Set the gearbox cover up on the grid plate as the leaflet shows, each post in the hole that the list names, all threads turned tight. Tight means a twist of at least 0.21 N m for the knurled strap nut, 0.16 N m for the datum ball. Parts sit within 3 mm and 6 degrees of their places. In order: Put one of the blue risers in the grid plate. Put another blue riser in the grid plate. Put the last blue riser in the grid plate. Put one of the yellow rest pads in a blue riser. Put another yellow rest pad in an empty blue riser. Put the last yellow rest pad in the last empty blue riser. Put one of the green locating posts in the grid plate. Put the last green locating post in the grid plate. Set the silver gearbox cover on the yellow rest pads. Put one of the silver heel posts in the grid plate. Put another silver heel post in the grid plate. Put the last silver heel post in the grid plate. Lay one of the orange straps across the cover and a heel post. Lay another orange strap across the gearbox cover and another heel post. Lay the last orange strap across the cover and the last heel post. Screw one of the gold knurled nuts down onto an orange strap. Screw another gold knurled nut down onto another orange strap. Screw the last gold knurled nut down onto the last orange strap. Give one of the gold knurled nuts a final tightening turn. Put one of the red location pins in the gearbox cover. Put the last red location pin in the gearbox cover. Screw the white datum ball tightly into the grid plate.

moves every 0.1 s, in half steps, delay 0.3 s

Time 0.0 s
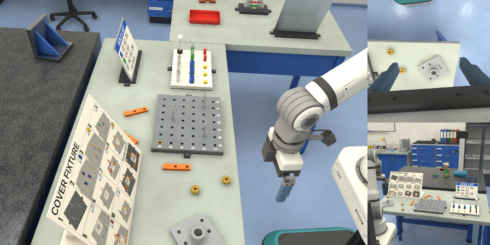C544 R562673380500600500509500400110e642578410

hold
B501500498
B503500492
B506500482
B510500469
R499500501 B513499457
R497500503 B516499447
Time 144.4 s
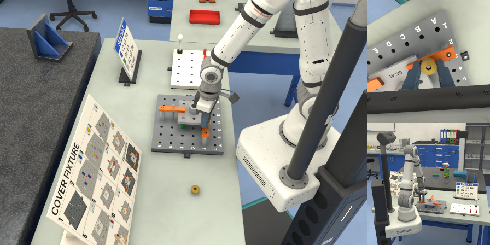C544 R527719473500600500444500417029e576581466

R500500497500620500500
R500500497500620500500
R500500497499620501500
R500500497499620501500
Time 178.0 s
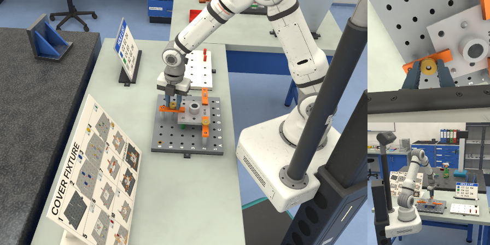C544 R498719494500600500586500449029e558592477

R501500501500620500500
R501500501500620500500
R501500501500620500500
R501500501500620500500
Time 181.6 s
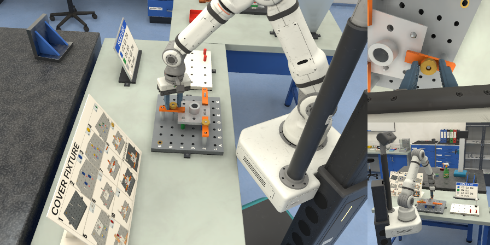C544 R498719494500600500416500445035e558592477

R501500499500378500500
R500500500500380500500
R500498500500380500500
R500498500500378500500
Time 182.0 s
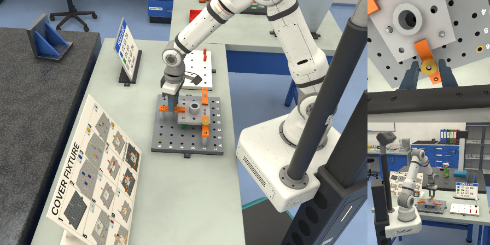C544 R498719494500600500480500402035e558592477

R500500500500378500500
R500500500500378500500
R500500500500378500500
R500500500500378500500
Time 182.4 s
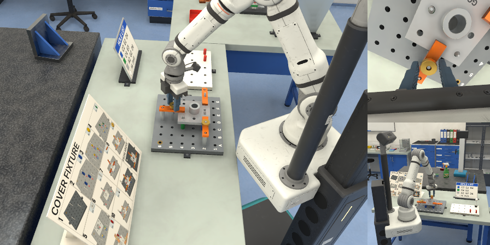C544 R498719494500600500572500431035e558592477

R500500500500378500500
R500500500500382500500
R500500500500398500500
R500498500500420500484
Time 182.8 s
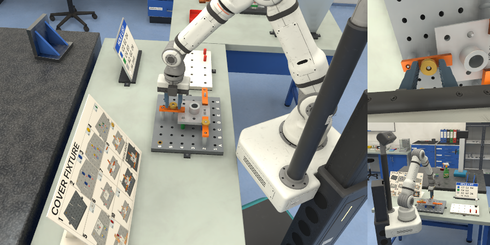C544 R498719494500600500600500502035e558592477

R500498500500454500500
R500500500499492501500
R500500500500530500500
R500500500500560500500
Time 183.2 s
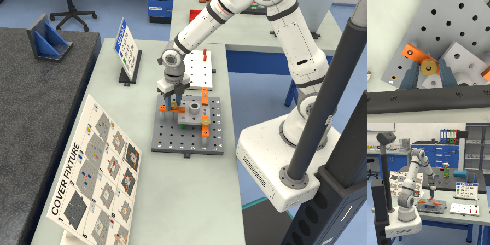C544 R498719494500600500575500566033e558592477

R500500500500590500500
R500500500500612500500
R500500500500620500500
R500500500500622500500
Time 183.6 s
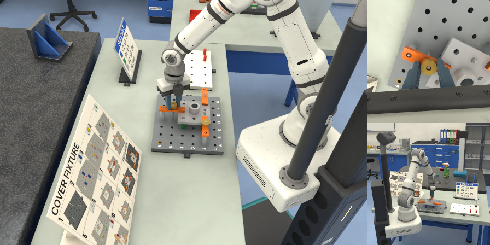C544 R498719494500600500591500541029e558592477

R500500500500622500500
R500500500500622500500
R500500500500622500500
R500500500500622500500
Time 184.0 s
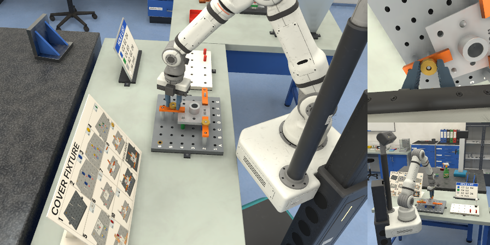C544 R498719494500600500584500446029e558592477

R500500500500622500500
R500500500500622500500
R500500500500622500500
R500500500500622500500
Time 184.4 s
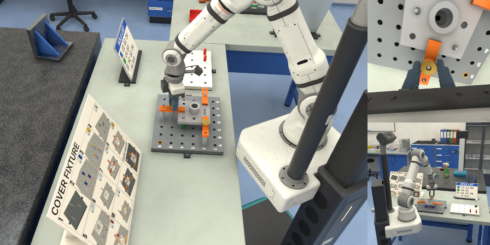C544 R498719494500600500510500400029e558592477

R500500500500622500500
R500500500500622500500
R500500500500622500500
R501500501500622500500
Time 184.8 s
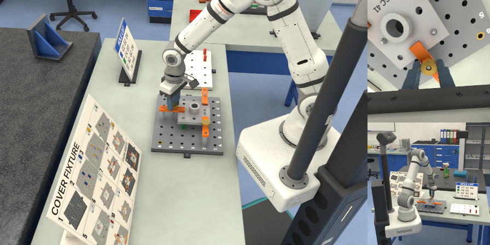C544 R498719494500600500437500423029e558592477

R501500501500622500500
R501500501500622500500
R501500501500622500500
R501500501500622500500
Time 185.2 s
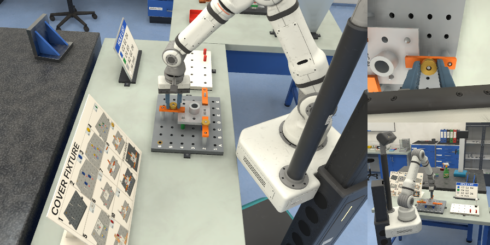C544 R498719494500600500400500502029e558592477

R501500501500622500500
R501500501500618500500
R501500501500604500500
R501500501500582500500
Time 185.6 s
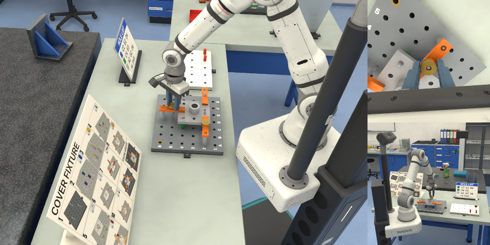C544 R498719494500600500448500586029e558592477

R501500501500548500500
hold
hold
hold
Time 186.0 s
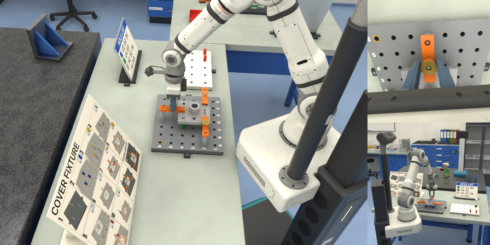C544 R498719494500600500505500600029e558592477

R501500501500496500510
R501500501500490500506
R501500501500468500500
R500500500500440500500
R501500499500410500500
